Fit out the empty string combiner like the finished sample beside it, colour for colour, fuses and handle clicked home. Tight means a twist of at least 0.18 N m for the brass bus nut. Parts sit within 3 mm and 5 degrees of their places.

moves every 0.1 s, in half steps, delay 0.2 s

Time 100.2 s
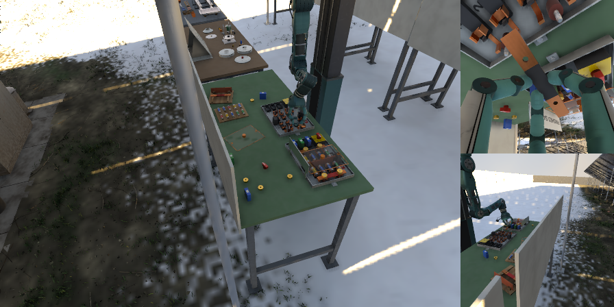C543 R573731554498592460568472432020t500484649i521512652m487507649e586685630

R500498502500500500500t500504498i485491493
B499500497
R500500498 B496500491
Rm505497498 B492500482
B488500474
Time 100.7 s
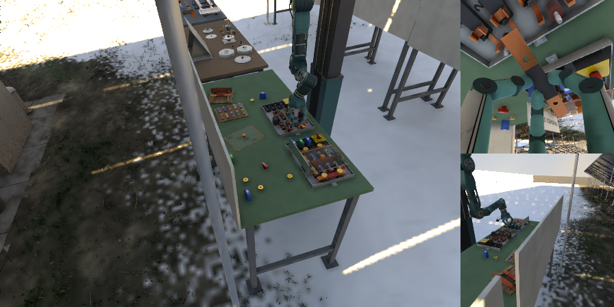C543 R573731554498592460568472432019t500484649i521512652m487507649e586685630

R502498502 B484500466
Rt500503499i486492494 B480501458
B477501451
Rt500502499i487492494m504498498 B474501445
R500498500t500502499i488493494m503498498 B472502440
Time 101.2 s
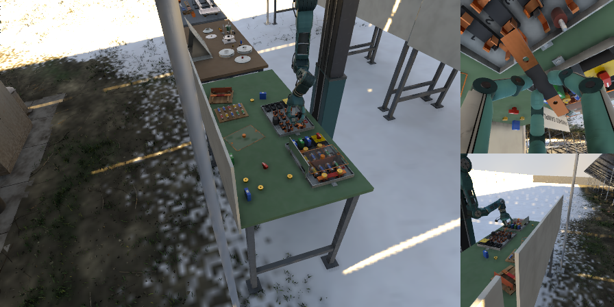C543 R571732559494592461561472426020t500484649i521512653m487507649e591685633

Rt500501500i489494495m502499499 B469502433
B467502428
B464502425
R502500500t500501499i490494495m502499499 B463503420
Ri491495496m501500500 B462503417
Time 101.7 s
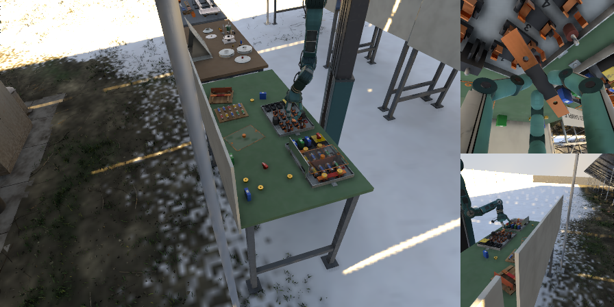C543 R568731570486592463543472414021t500483650i521512653m487508649e604685638

R500500500t500499500i492495496m500500501 B461503414
Rt500501499i490494495m502499499 B460503415
Rt500504499i487492494m505497497 B459504413
Rt500505498i486492493m506496496 B460504414
Rt500506498i484491492m508496496 B460504415
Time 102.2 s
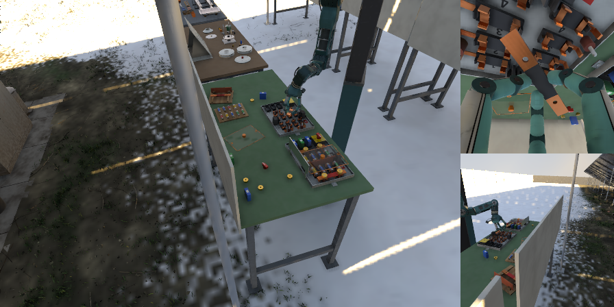C543 R568732586475592469515472405022t500483650i521512652m486508650e623685639

Rt500504498i485491493m506497497 B461503418
Ri486492494m505497498 B462503420
Rt500502499i487493494m503498499 B464503423
Ri488493495m502499499 B466503426
Rt500501500i489493495 B468503432
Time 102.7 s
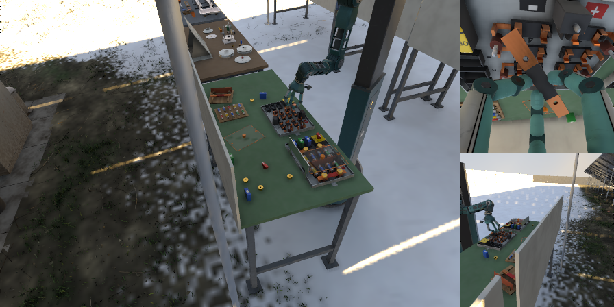C543 R573731601467592478486472405020t500484650i521512652m487507649e641685635

B470502437
Ri489494495m502499499 B473502444
Rt500501500i490494496m501499500 B476502449
Rt500500499i491495496 B480502455
Rt500499500i492495497m499500500 B483502463
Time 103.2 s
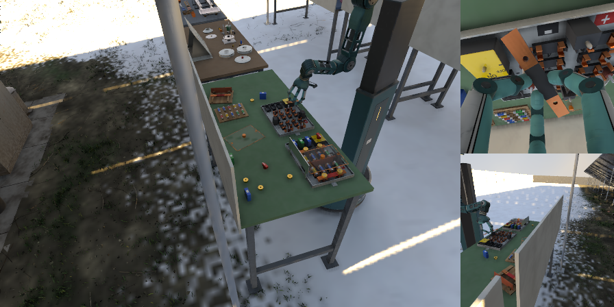C543 R580731611463592487463472411021t500483650i521512653m487508649e655685628

Ri493496497 B486501471
R498500500t500501500i490495496m502499499 B490501479
Rt500505498i486492494m506497497 B494501486
Rt500506497i485491492m507496496
Rt500505498i486492493m506497497
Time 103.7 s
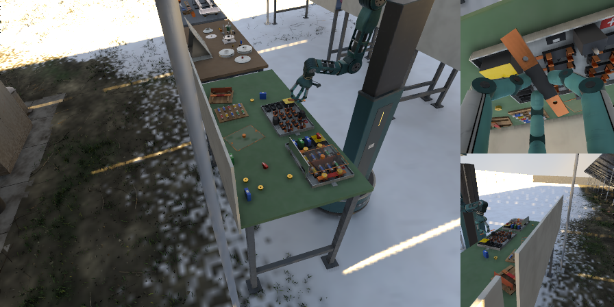C543 R584732616461592492452472417022t500482650i521512653m486508650e661685623

Rt500503499i487493494m504498498
hold
R502498498
Rt500502499i488493495m503498499
Ri489494495m502499499
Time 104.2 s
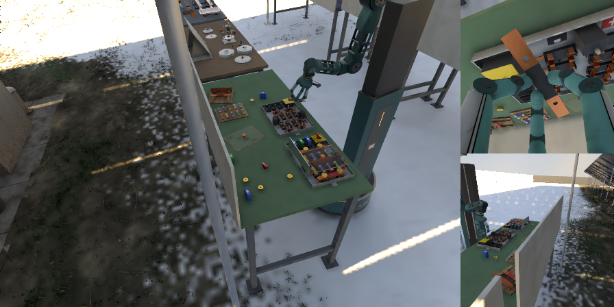C543 R584732616461592492451472417020t500484650i521512652m487508649e661685622

Rt500501499i490494495
Ri490494496m501499500
Rt500501500
Rt500503499i487493494m505497498
R482498496t500504498i486492493m506497497 B500500500
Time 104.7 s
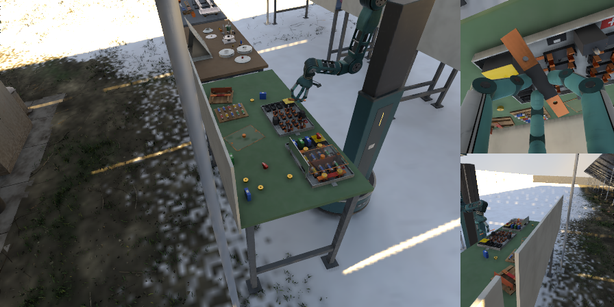C543 R584731616461592492451472417021t500483650i521512653m486508649e661685622

R449494488498504500500t500503498i488493494m504498497
R416498480499508494500t500501499i489494495m502499499
R396508478500512484500
R399516483501514476500t500505498i485492493m506497497
R426514492501514472500t500507497i483490491m509495495
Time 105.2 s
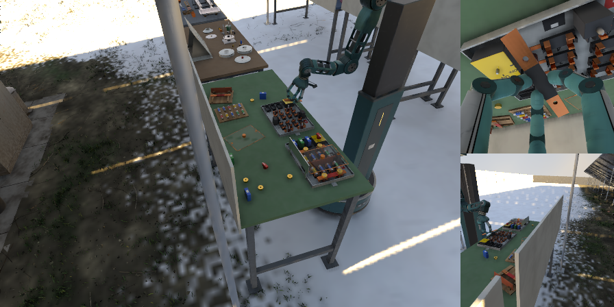C543 R575731614462592493448472419021t500483650i521512653m487508649e651683620

R458512499501514470500
R473512503503514470500t500505498i484491492m507496497
R497516508503514470500t500503499i485491493m505497498
R525524513505510470500i486492493
R531522512504506478500t500502499i487493494m503498498
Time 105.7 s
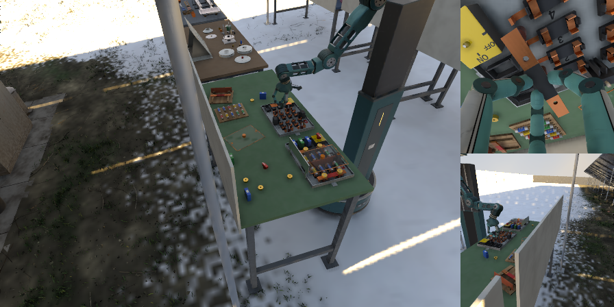C543 R558735612485599497434488426019t500485649i521512653m488507649e619668614

R518510504501502490500t500501500i489494495m502499499
Rt500499500i490494495m501500499
Ri491495496m501500500
hold
Rt500503499i488493494m503498498
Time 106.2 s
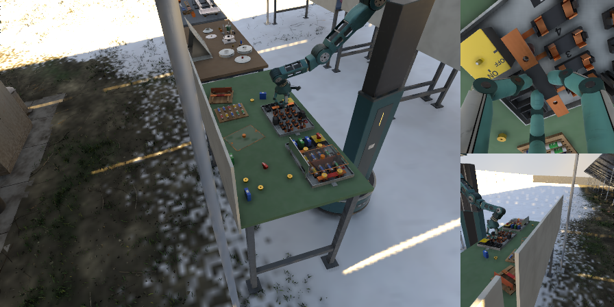C543 R563739614500600500429500430021t500484650i521512653m487508649e612662614

Rt500506498i484491492m507496496
R498502502496502500500
R496506504490504499500t500504498i485491493
R496506504490504499500t500502499i487492494m504498498
R498506502t500501500i489493495m502499499
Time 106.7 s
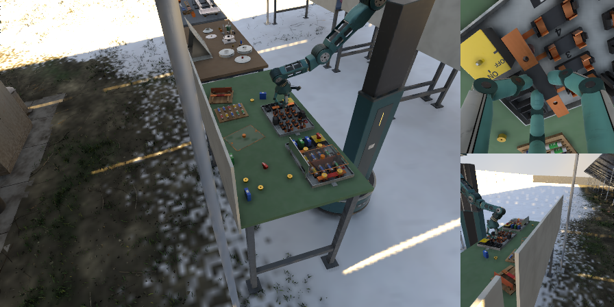C543 R563739614500600499429500430019t500485650i521512652m487507649e612662614

R498506500498500500500i489494495
R500506498t500501500m501499500
R500506500t500500499i491495496m501500500
R500508500t500499500i492495497m499500501
Rt500499500i493496497
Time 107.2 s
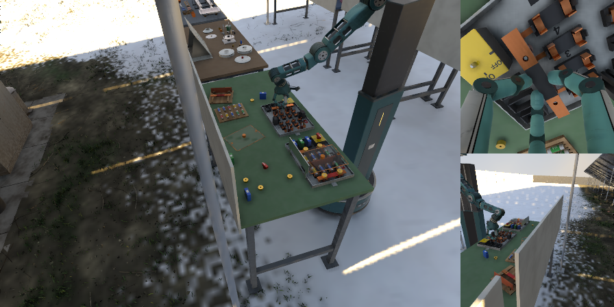C543 R562741614501600494428497431021t500484650i521512653m487508649e610660615

R500502500t500501500i490494496m502499499
Rt500503499i488493495m504498498
hold
Rt500502499i490494495m502499499
R500504500t500501500i491495496
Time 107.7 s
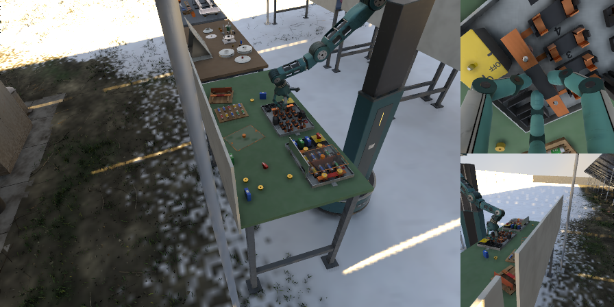C543 R562743614501600494428497431021t500483650i521512653m486508650e609659615

R500512500t500499500i492495496m500500499
R500514500m499500500
R502514500i492496497
Rt500502499i490494495m503498499
Rt500507497i485491492m508495496
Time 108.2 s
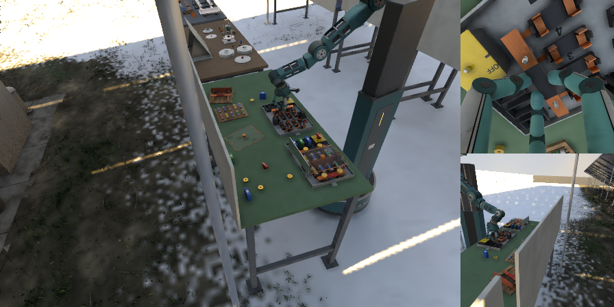C543 R562745614501600494428497431022t500482650i521512652m486508649e607657615

Rt500509496i482490490m511494494
Rt500507497i483490491m509495495
R500502500
Rt500503498i485492493m505497497
R500500500t500497501i493496497m498501501
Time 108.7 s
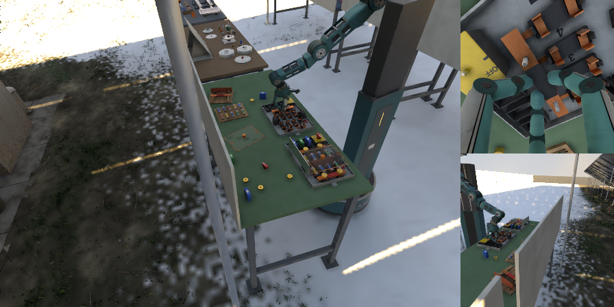C543 R562746614501600494428497431019t500485649i521512652m487507649e607656615

Rt500491503i500500499m492505504
Rt500490503i502501500m491505504
Rt500491502m491505503
Rt500496501m495503501
R500486502m499501500
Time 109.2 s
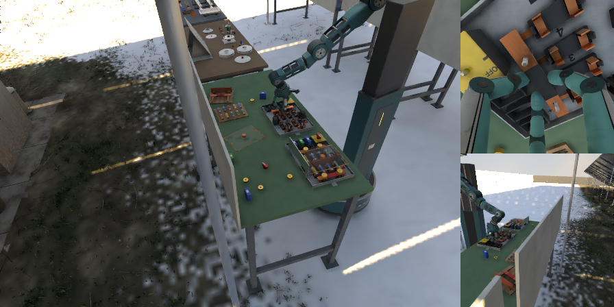C543 R562746614501600494428497431030t500477652i522513652m481511652e606656615

R500468502500498502500
R502458504499496506500
R503464508498484514500t500501500
R505472513498472522500
R506476515500462518500
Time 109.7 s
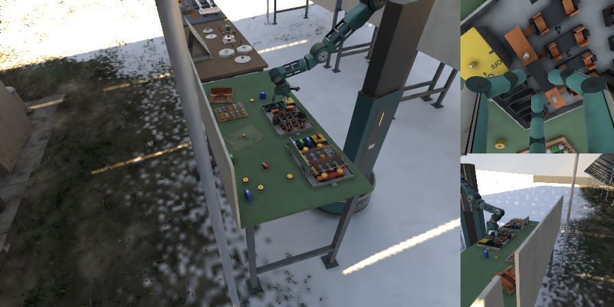C543 R562742614500600494428496430036t500473653i523513652m477513653e612662616

R504478521505450494500
R501480528511444477500
R499480540508458481500
R503482541505478493500
R505488527
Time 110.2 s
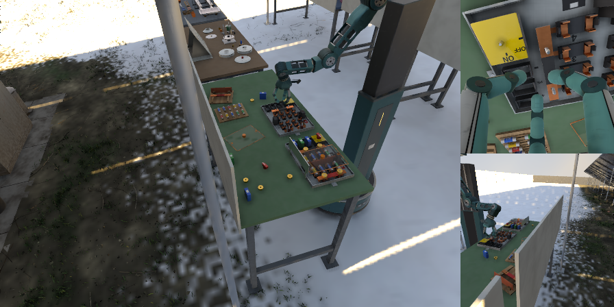C543 R563734619496600494454492411035t500474653i523513652m477513653e621670617

hold
R504500500500500500500
hold
B501500501
B507500507
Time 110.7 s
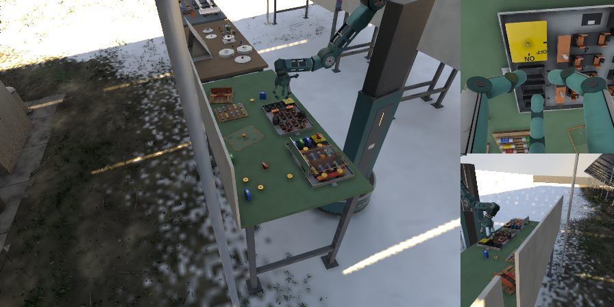C543 R564731625503600497468498405035t500474653i523513652m477513653e622670619

B516500518
B528501530
R498500504 B538501539
B547502547
B554503557
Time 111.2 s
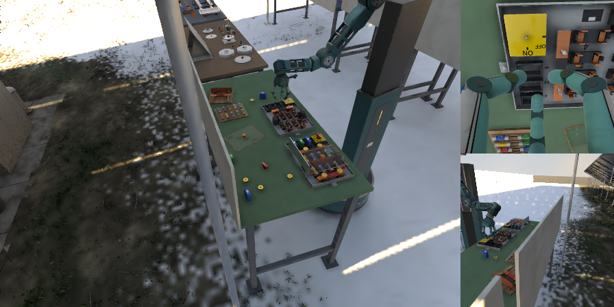C543 R561731624503600497473498404035t500474653i523513652m477513653e619671621

B561503566
R498502498 B566504569
B569504574
B570505577
B570505576
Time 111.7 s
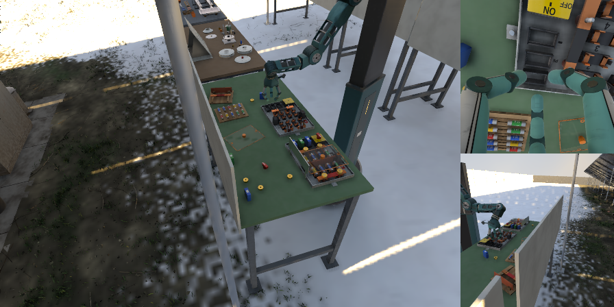C543 R545731623503600498493498400035t500474653i523513652m477513653e602670633

B569505574
B565504569
B560504564
B553503557
B546503549
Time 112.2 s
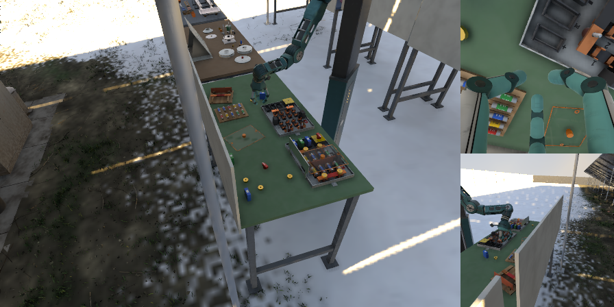C543 R525731617504600499521498402035t500474653i523513652m477513653e578670641

R502498498 B537502538
B526501527
R502498500 B515501515
R504498500
hold
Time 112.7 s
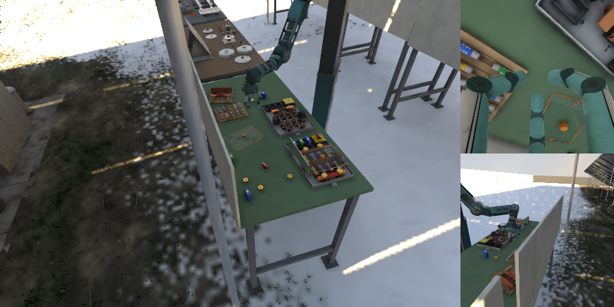C543 R514732611505600499536498407035t500474653i523513652m477513653e563670643

hold
R502500500
hold
hold
hold
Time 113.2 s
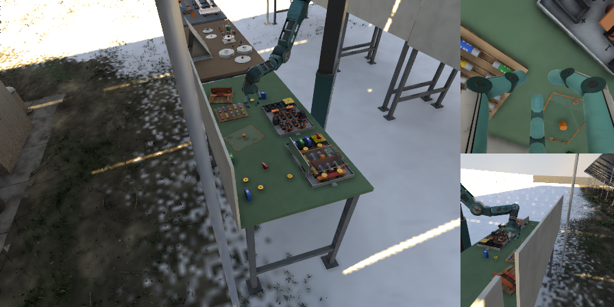C543 R514731610504600499537498407035t500474653i523513652m477513653e562670643

hold
hold
R488502521500478500500t500502500i498499500m503499500
R473508543500452502500t500506498i494496498m507496497
R463512560500428502500t500502500i499499500m502499500
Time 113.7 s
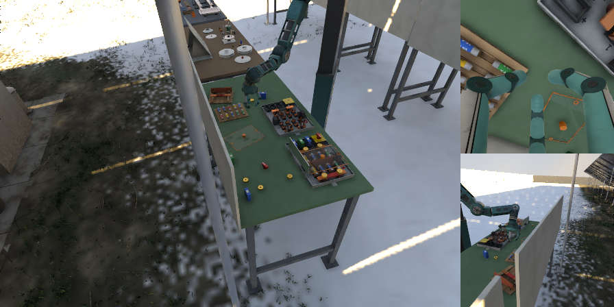C543 R514731610504600499537498407035t500474653i523513652m477513653e562670643

R463510562500412504500t500505498i495497498m506497498
R463508562500402504500t500498501i501501501m498501501
R465510560498400504500
R463516558498400504500
R463520558498404504500
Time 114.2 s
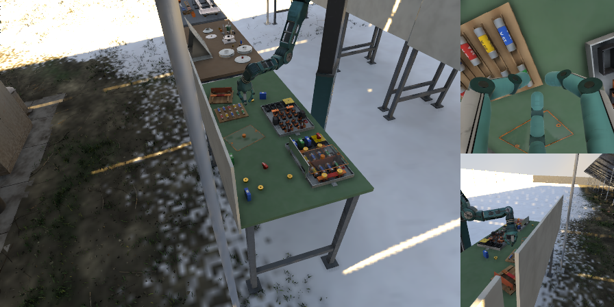C543 R505734624503600501586498449024t500479651i518510651m483510651e569679657

R468528551498422504500
R476532537498444504500
R488524521500470502500
R495508506500488502500
hold
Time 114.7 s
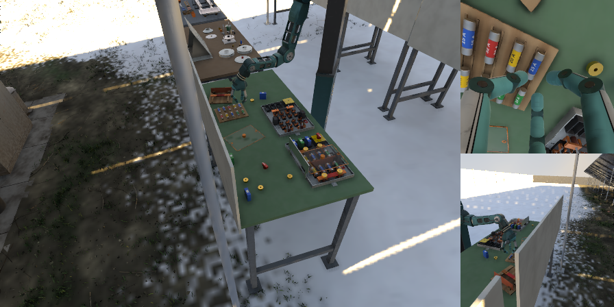C543 R497740637500600500598500520030t500477653i520511652m480512652e574683669

hold
R502518502500500498500
R502536502
R500542502500498498500
R500534500
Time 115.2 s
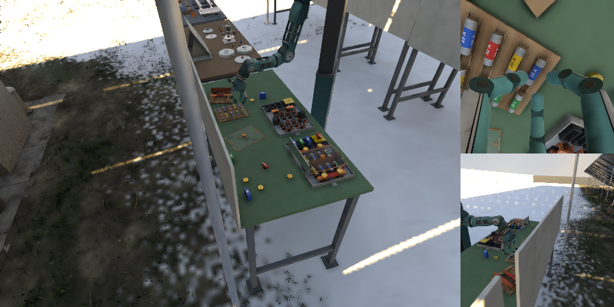C543 R496742638500600500597500525030t500477653i520511652m480512652e574683670

R500520500
hold
hold
Rt500502500i498499500m502499500
Rt500505500i496498500m504498500
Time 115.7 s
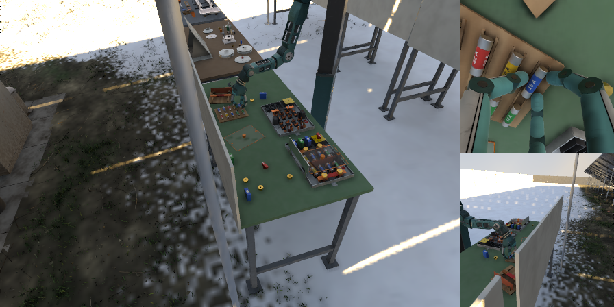C543 R496749638500600500596500526029t500477652i520511652m480512652e573682670

hold
Rt500505500i496498500m504498500
Rt500506500i496498500m504498500
Ri496498500m504498500
Rt500503499i498499499m502499499
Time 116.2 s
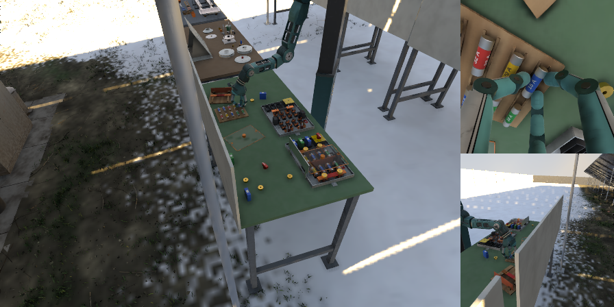C543 R496749638500600500596500526021t500480653i517510653m484509652e573682670

R502504500t500502498i498499498
R502500500
R502474500
R507446495
R533428480
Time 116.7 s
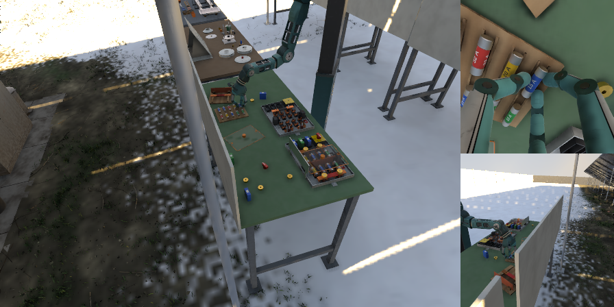C543 R496749638500600500596500526019t500481653i515509652m485509652e573682670

R567428461
R599448443
R619474431
R627492426502502498500
R625498426
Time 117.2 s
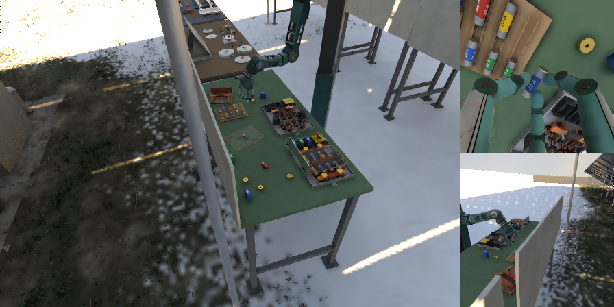C543 R512733629500600500596500526019t500481653i515509652m485509652e581684671

R625500426
R627502426
R627506426
R621512429
R595520442
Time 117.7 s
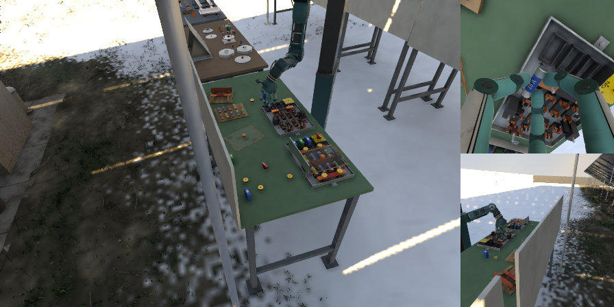C543 R541732611500600501597500525019t500481653i515509652m485509652e590685672

R565528461
R533522480
R511508493
R500500500498500500500
hold
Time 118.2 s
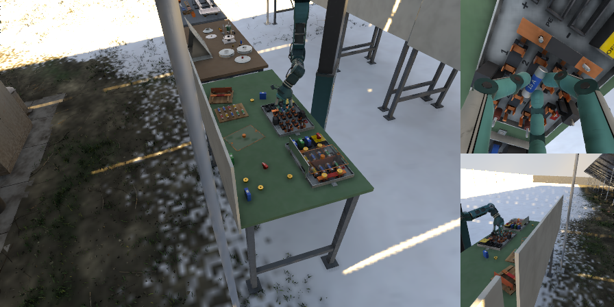C543 R563737598500600501597500525019t500481653i515509652m485509652e592685667

R500500500
R500502500
R502514500
R502526500500502500500
R502530500
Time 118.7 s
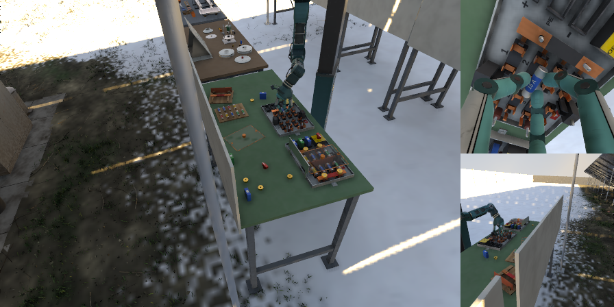C543 R563738599500600500597500525019t500481653i515509652m485509652e592685668

R500524500
R500514500
hold
hold
hold
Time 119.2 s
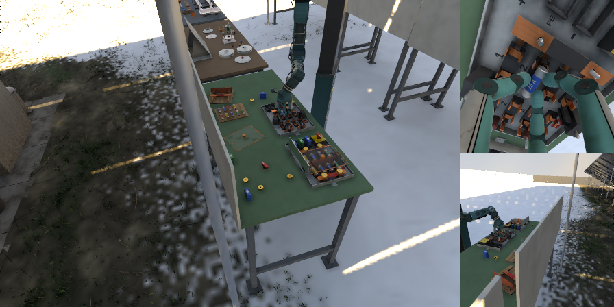C543 R563743599500600500597500525019t500481653i515509652m485508652e592685668

Rt500501499i499500500m499500500
Rt500499499i502501500m498501500
Rt500498500i503502501m496502501
hold
hold
Ri502501500
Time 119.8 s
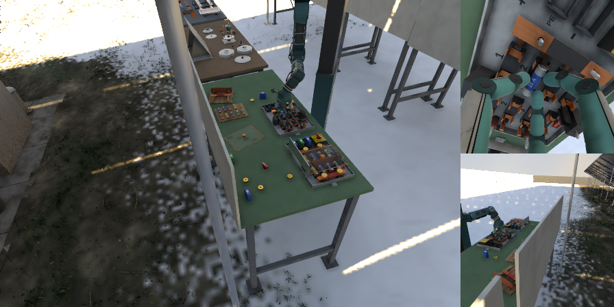C543 R563743599500600500597500525023t500479652i517510652m483510652e592685668

R494490499m498501501
R488482497
R483482494
R481490494
R487498494m500500499
R494504497
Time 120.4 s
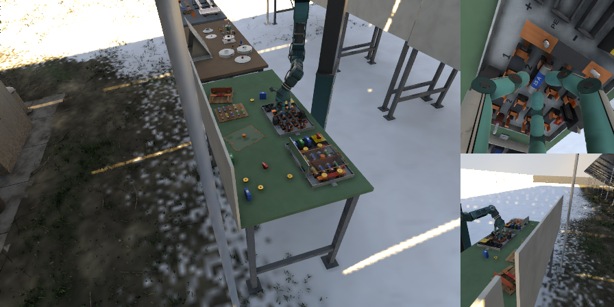C543 R560740598500600500597500524026t500479653i519511652m481511653e592685667

R500510500
R500516502
R500520502
R500524502i500500501m500500501
R500522502
